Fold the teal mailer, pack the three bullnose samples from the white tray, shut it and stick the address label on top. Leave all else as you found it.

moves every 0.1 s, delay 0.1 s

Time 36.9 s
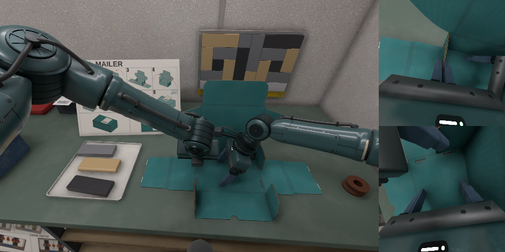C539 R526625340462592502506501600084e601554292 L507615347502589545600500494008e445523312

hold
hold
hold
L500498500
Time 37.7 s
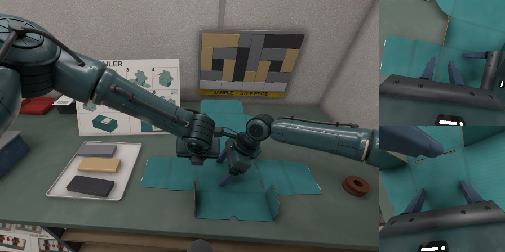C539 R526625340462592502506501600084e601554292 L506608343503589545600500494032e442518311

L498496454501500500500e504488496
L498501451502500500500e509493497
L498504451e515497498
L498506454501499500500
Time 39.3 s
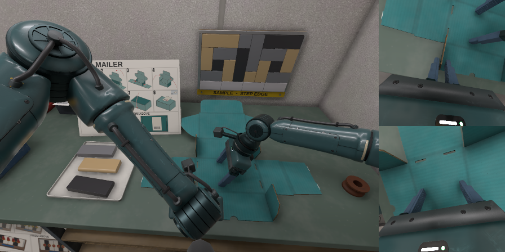C539 R526626340462592502506501600084e601554292 L504618310503587550600500495011e453522311

hold
hold
hold
L501497503500500500508
L501494506499500500500
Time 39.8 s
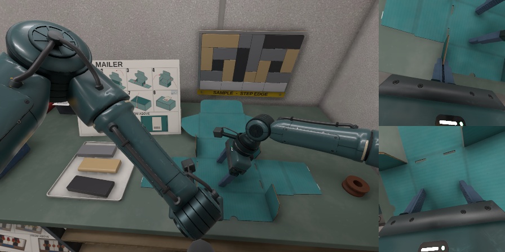C539 R526626340462592502506501600084e601554292 L504618310503587550600500495002e453522311

L502490510
L502488514500500500500
L502487519500500500500
L502487523499499499500
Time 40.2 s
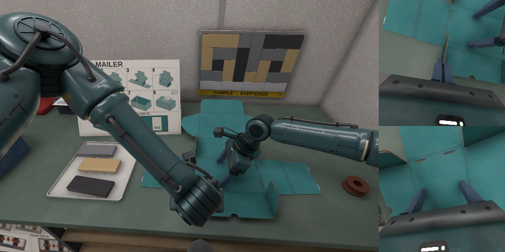C539 R526626340462592502506501600083e601554292 L505615313502588548600500495003e451519310

L503489526499499499500
L503492528e493494498
L502496530500500500508e495497499
L502500531499500499500e495500500
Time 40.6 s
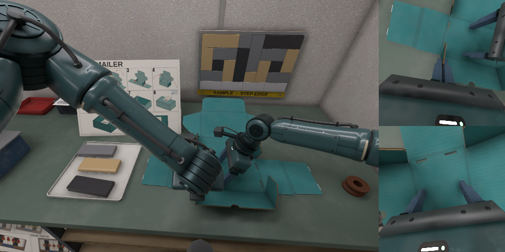C539 R526625341462592503507500600083e601554292 L505611322502589545600500495004e446516310

R500507498500500499500 L502504529499499499500e497506502
L501508526499499500500
L501510522
L500511520499500500500
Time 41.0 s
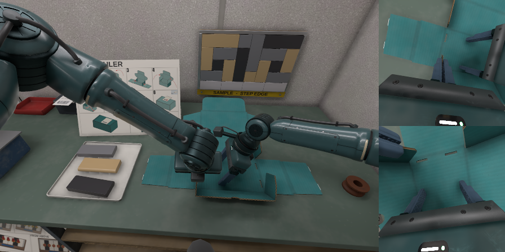C539 R526625341462593502506500600083e601554292 L506611333502590543600500495003e444517310

L500512517
L500512513499500500508
L500512510
L500514508
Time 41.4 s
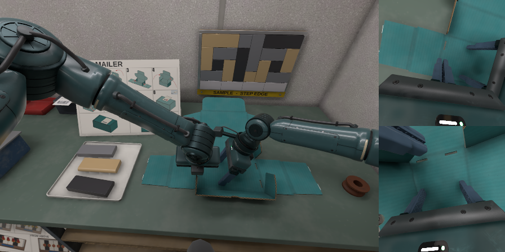C539 R526625341462593502506500600083e601554292 L506615340502591542600500495003e444521312

L501518508
L500521507e500523504
L500520504e499523504
L500511502
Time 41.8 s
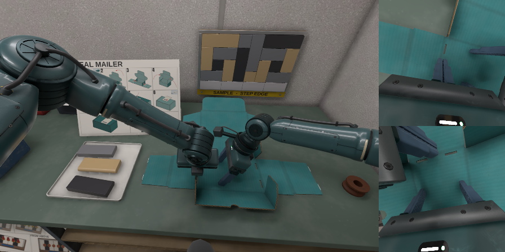C539 R526625341462593502506500600083e601554292 L506622343502591542600500495001e445528313

hold
L500502499
hold
hold
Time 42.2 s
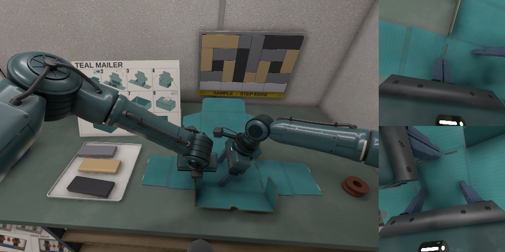C539 R526626341462593502506500600083e601554292 L506626344502591542600500495001e445532313

R500500500500500500500
hold
hold
hold
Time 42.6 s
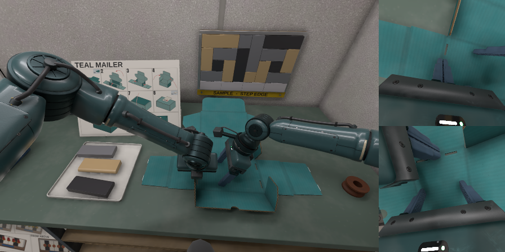C539 R526626341462593502506501600083e601554292 L506626343502591542600500495001e445532313

hold
R500504500 L500481500501500500500
R500506500 L500462500502500500531
R500507500 L500453500502500500500e491468494
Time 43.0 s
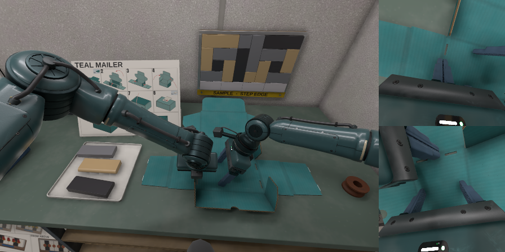C539 R526626341462593502506500600084e601554292 L506623343502591542600500495001e444530313

L500457499501500500500e492470493
L500462490502501500500e492474493
L498470478e493477493
L497484467502500500500e497483494
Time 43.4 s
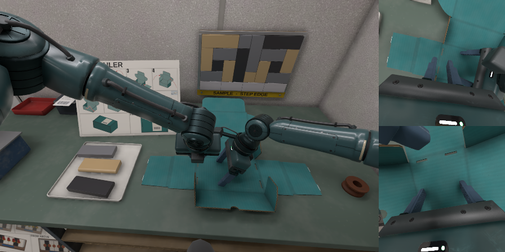C539 R526626341462592502506501600083e601555292 L506604342503589545600499494029e440517310

L497495459502500500500e503489496
L497502456502500500500e507494498
L497506458502500500500e511497499
L498518470
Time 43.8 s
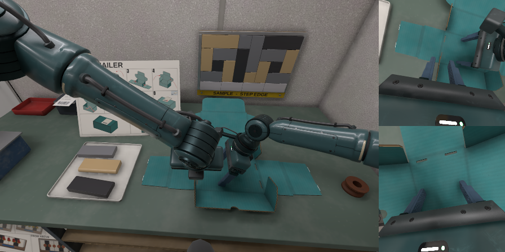C539 R526626341462592501506501600083e601555292 L505600325503588548600499494032e440512309

L499529485501500501500
L500531498
L500524505
L500513506
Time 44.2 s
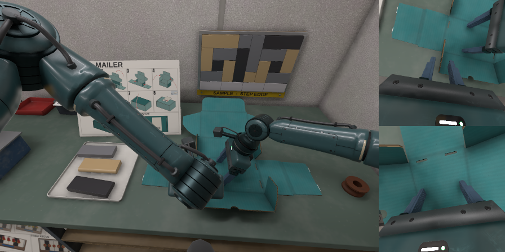C539 R526626341462592502506501600083e601555292 L504609317503587550600500494032e446518310

hold
hold
L500500500500500500468
hold
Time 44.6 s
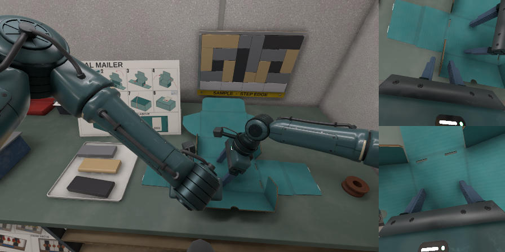C539 R526626341462592502506501600083e601555292 L504613318503587550600500494032e446520311

hold
hold
hold
hold
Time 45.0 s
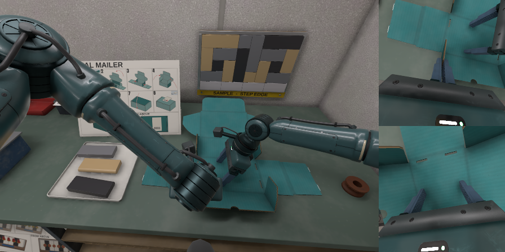C539 R526626341462592502506501600083e601555292 L504613318503587550600500494003e446520311

L499501501500500500500
hold
hold
hold
L500499505498500501507
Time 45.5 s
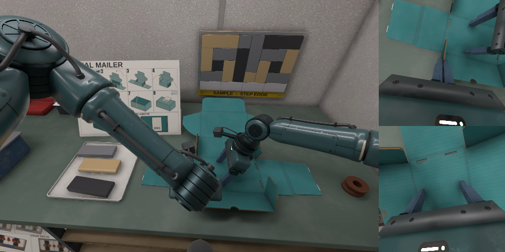C539 R526626341462592502506501600083e601555292 L504613318503587550600500494002e446520311

L501496510497500501500e498493498
L501495517498500500500
L502494523499500500500
L502496528499499500507
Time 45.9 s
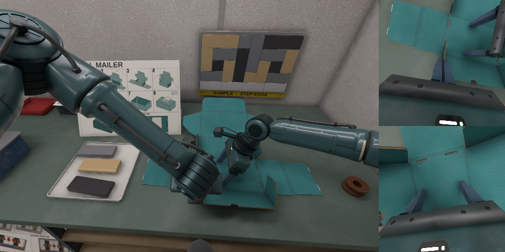C539 R526626341462592502506501600083e601555292 L505611321503589546600500493003e444518311

L503500530499499500500
L503504528
L502507527499500500500e501507502
L502509524e502507502
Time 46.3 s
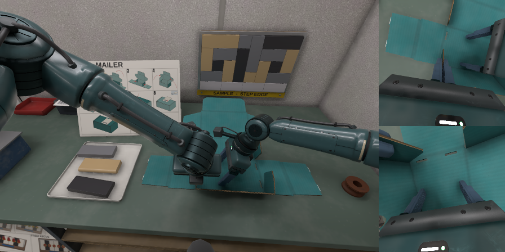C539 R526626341462592502506501600083e601555292 L505611331503590544600500494003e442519311

L502511521500499500500e504508502
L502510516500500500500
L501509512
L501507508
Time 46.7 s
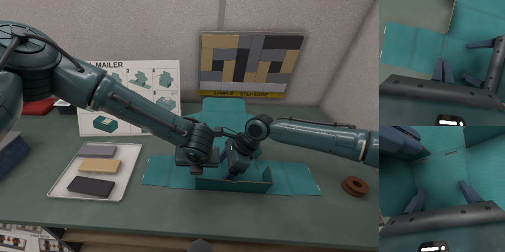C539 R526626341462592502506501600083e601555292 L506614339503591542600500493003e442522312

L501504504500500500500
hold
hold
L501509504
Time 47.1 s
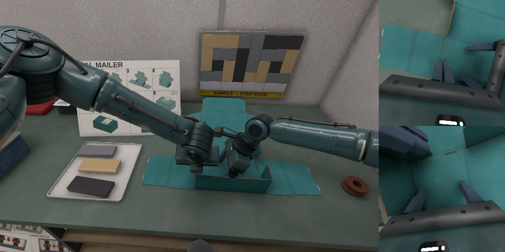C539 R526626341462592502506501600083e601555292 L506615341503591542600500493003e443523312

L501517507
L501522508
L501524506
L500524506
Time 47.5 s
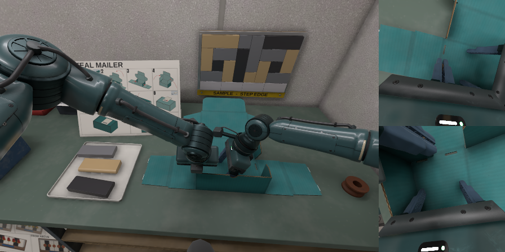C539 R526626341462592502506501600083e601555292 L506619344503591542600500493003e443526313

L501521504
L500514502e507507501
hold
hold
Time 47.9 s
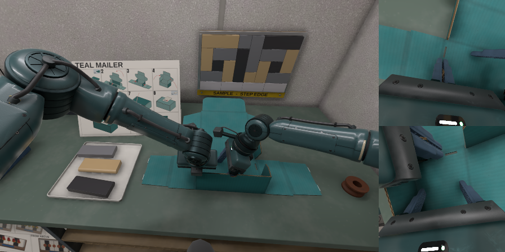C539 R526626341462592502506501600083e601555292 L506625346503591542600500493003e445530313

hold
R513491500501500499487 L500507499500500500540
R525476501500503499460 L500507499500500500540
R528465506496517496460 L500506499501500500538
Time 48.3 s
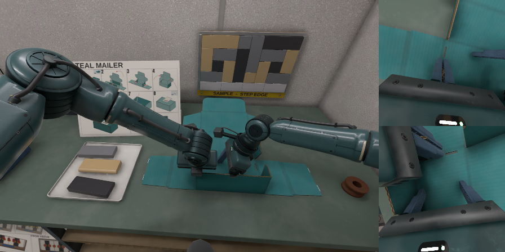C539 R528626341463593501506501600081e602554291 L507625345503591542600500493006e445530313

R523466508490531492464
R521470512488539490500e498472505
R523473515487541489500
R526480519487540489500
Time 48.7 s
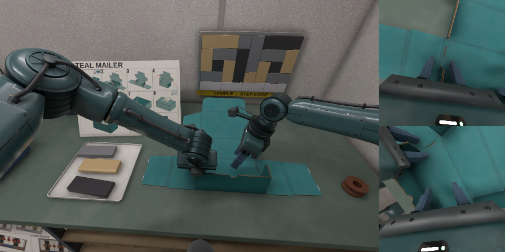C539 R539611344473596504544509589045e606544290 L506625345503591542600500493042e445530313

R527485523487540490500
R528491525488541489500
R527495526488541489500
R527499527488540489500e467498519
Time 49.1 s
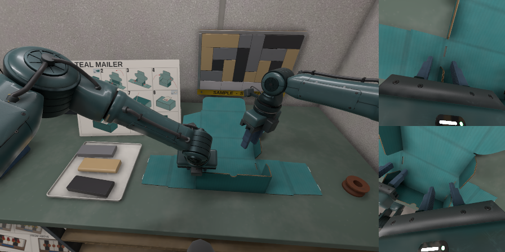C539 R550603353489599496588511547036e599538295 L506624345503591542600500494044e445530313

R525503526489537490500e462501519
R519514522492525493500
R513526517496512497500
R507529510
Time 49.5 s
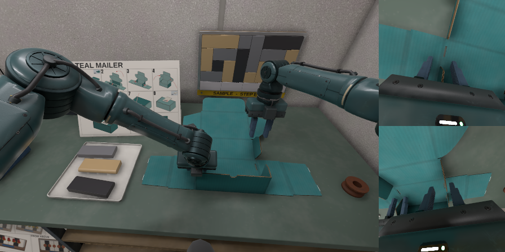C539 R560605363498599483600501496036e584540302 L506625345503591541600500493044e445530313

R503525504501500499464
R500514502
R500506501
R500501501500500500500
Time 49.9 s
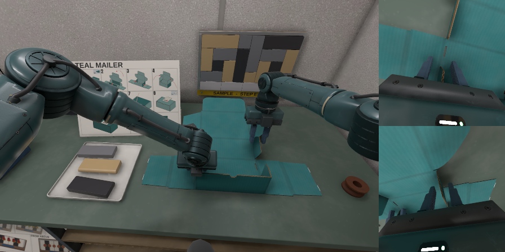C539 R562615366499599483600500493026e579546304 L506625345503591541600500493044e445530313

hold
hold
hold
R501501501
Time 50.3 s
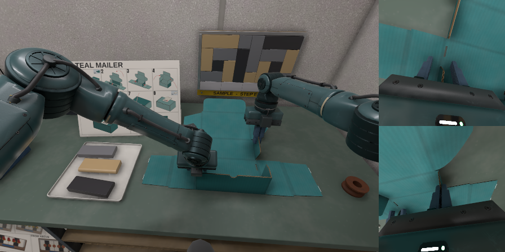C539 R562615366499598483600500493002e579546304 L506625345503591541600500493044e445530313

hold
hold
R500498499507500499506
R499495496513500498500
R499494493517501499500e544482482 Le501502500
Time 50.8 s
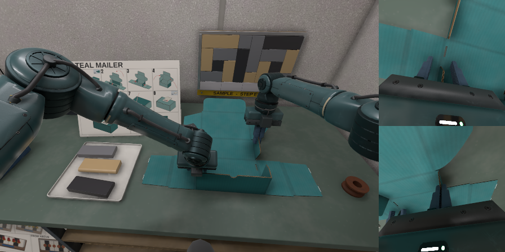C539 R562615366499599486600500493002e583545303 L507625345503591541600500494044e445530313

R499494492517500499500
R499494491517500499500
R499494491517500499500
R499495490517500500500
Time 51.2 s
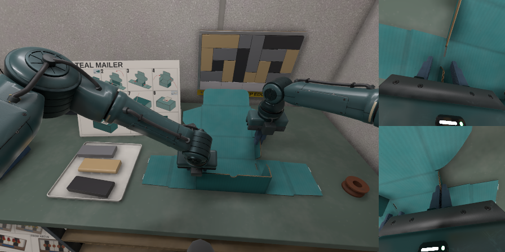C539 R561612362502599512600499492002e599538295 L506625345503591541600500493044e445530313

R499496490517499500500
R498498490516499500500
R498499490516499500500
R498499489516499500500e513500487
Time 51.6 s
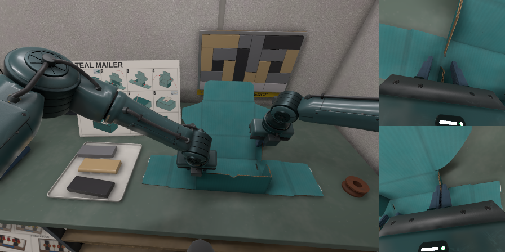C539 R561611358504593537600499492002e609537287 L506625345503591541600499493044e445530313

R498500489516499500500
R497500489516499499500
R498502489516499499500
R497503489517499500500
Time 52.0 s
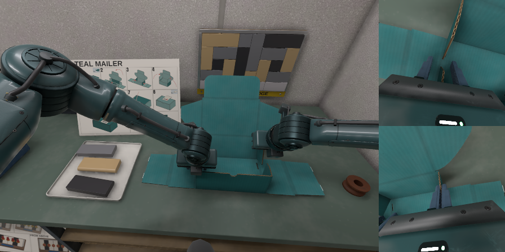C539 R561609354506580559600499492002e615537281 L506624345503591541600500493044e444529313

R497503489516499500500
R497505489511499500500
R497509488
R496511488e501504498
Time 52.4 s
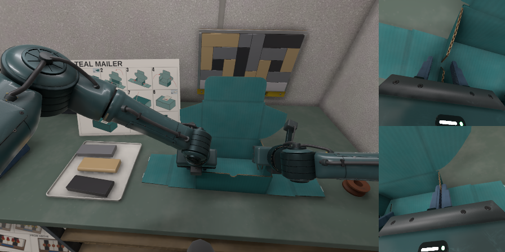C539 R561610349507564576600500491003e618544277 L506624345503591541600499493044e444529313

R495511488e500502499
R495509491
R496507494
hold
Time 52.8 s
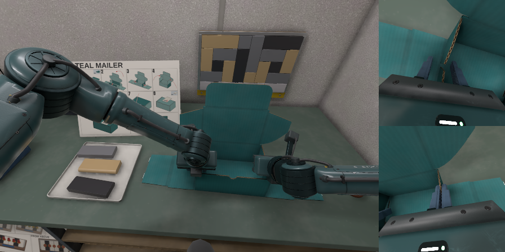C539 R561614346508563578600500490003e619547276 L506625345503591542600499493044e445530313

hold
R497504498498498501490 L501505502501502501500e501508501
L502505503501504501460e498509501
L501505504501503500460
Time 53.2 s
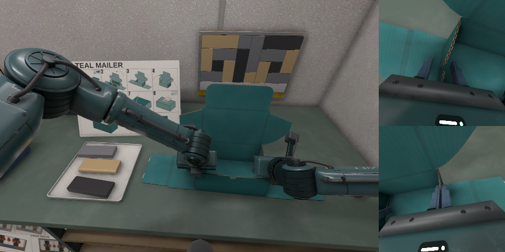C539 R560614345507563577600500491002e619547276 L506625345504591541600500492044e444531313

R496504499 L500505503501501500460
L500506502501500500466
hold
hold
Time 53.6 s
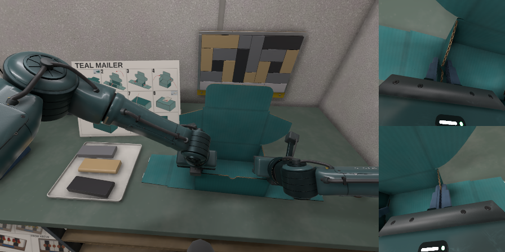C539 R560614345507563577600500491002e619547276 L507625346505591541599500489016e443532313

hold
R497504499498498500500
R497504499498498500520
hold
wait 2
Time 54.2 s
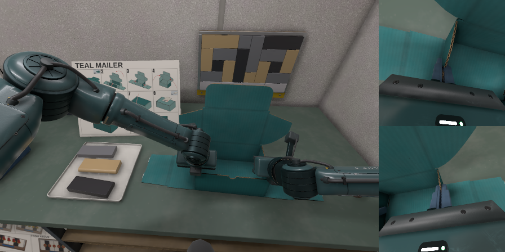C539 R560614345507563577600500491002e619547276 L507625346505591541599500489003e443532313

hold
hold
hold
hold
